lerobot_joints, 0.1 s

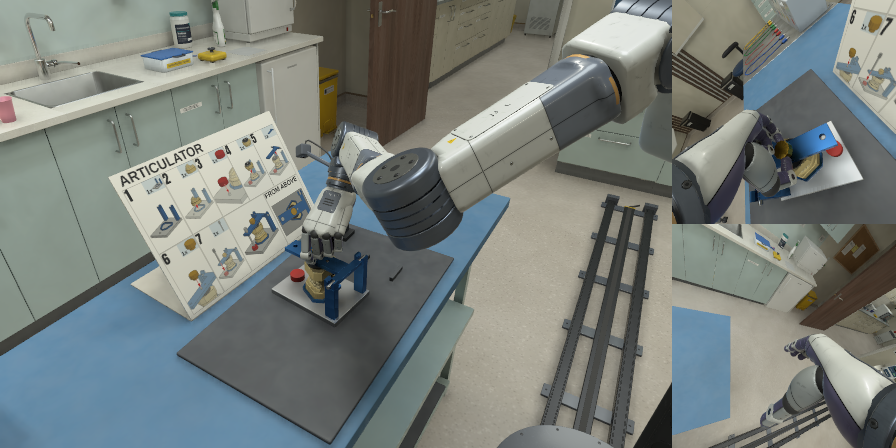R joints 106 15 -74 86 -111 99 -113, 583 1 538, 0 0 -100, 100 0 0, 96, tips 15 -12 123, 21 106 124, 4 106 125, -13 107 122, -28 104 102. L joints 1 63 -16 98 38 -110 141, 349 551 100, 1 0 -100, 63 -78 1, 10, tips 17 -29 106, 18 -64 107, 6 -43 67, -10 -40 59, -21 -39 53. Torso joints 875. Base. Camera -317 792 630, 78 -32 -54, -38 -92 0
{"right_j1.pos": 106.2, "right_j2.pos": 15.4, "right_j3.pos": -73.7, "right_j4.pos": 86.4, "right_j5.pos": -110.9, "right_j6.pos": 98.6, "right_j7.pos": -113.5, "right_grip.pos": 100, "right_thumb_x.pos": 14.9, "right_thumb_y.pos": -12.0, "right_thumb_z.pos": 123.1, "right_index_x.pos": 21.1, "right_index_y.pos": 105.6, "right_index_z.pos": 124.2, "right_middle_x.pos": 3.9, "right_middle_y.pos": 106.3, "right_middle_z.pos": 125.3, "right_ring_x.pos": -12.5, "right_ring_y.pos": 106.7, "right_ring_z.pos": 121.6, "right_little_x.pos": -28.1, "right_little_y.pos": 104.4, "right_little_z.pos": 102.2, "left_j1.pos": 1.4, "left_j2.pos": 62.9, "left_j3.pos": -16.3, "left_j4.pos": 98.2, "left_j5.pos": 38.4, "left_j6.pos": -110.2, "left_j7.pos": 141.4, "left_grip.pos": 10, "left_thumb_x.pos": 17.1, "left_thumb_y.pos": -28.6, "left_thumb_z.pos": 106.4, "left_index_x.pos": 17.6, "left_index_y.pos": -63.8, "left_index_z.pos": 107.3, "left_middle_x.pos": 6.5, "left_middle_y.pos": -43.3, "left_middle_z.pos": 66.6, "left_ring_x.pos": -9.7, "left_ring_y.pos": -40.0, "left_ring_z.pos": 59.4, "left_little_x.pos": -20.8, "left_little_y.pos": -39.1, "left_little_z.pos": 53.5, "t1.pos": 875.4, "forward.pos": 0.0, "left.pos": 0.0, "turn_left.pos": 0.0}

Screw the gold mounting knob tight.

{"right_j1.pos": 106.1, "right_j2.pos": 15.3, "right_j3.pos": -73.8, "right_j4.pos": 86.3, "right_j5.pos": -111.0, "right_j6.pos": 98.5, "right_j7.pos": -113.5, "right_grip.pos": 100, "right_thumb_x.pos": 14.9, "right_thumb_y.pos": -12.0, "right_thumb_z.pos": 123.1, "right_index_x.pos": 21.1, "right_index_y.pos": 105.6, "right_index_z.pos": 124.3, "right_middle_x.pos": 3.9, "right_middle_y.pos": 106.3, "right_middle_z.pos": 125.3, "right_ring_x.pos": -12.6, "right_ring_y.pos": 106.7, "right_ring_z.pos": 121.6, "right_little_x.pos": -28.1, "right_little_y.pos": 104.4, "right_little_z.pos": 102.2, "left_j1.pos": -5.4, "left_j2.pos": 70.5, "left_j3.pos": -18.4, "left_j4.pos": 104.9, "left_j5.pos": 36.4, "left_j6.pos": -97.8, "left_j7.pos": 132.3, "left_grip.pos": 0, "left_thumb_x.pos": 19.8, "left_thumb_y.pos": -49.1, "left_thumb_z.pos": 96.2, "left_index_x.pos": 21.9, "left_index_y.pos": -42.7, "left_index_z.pos": 95.5, "left_middle_x.pos": 6.5, "left_middle_y.pos": -43.2, "left_middle_z.pos": 64.9, "left_ring_x.pos": -9.7, "left_ring_y.pos": -40.6, "left_ring_z.pos": 57.6, "left_little_x.pos": -20.6, "left_little_y.pos": -40.1, "left_little_z.pos": 51.9, "t1.pos": 876.2, "forward.pos": 0.0, "left.pos": 0.0, "turn_left.pos": 0.0}
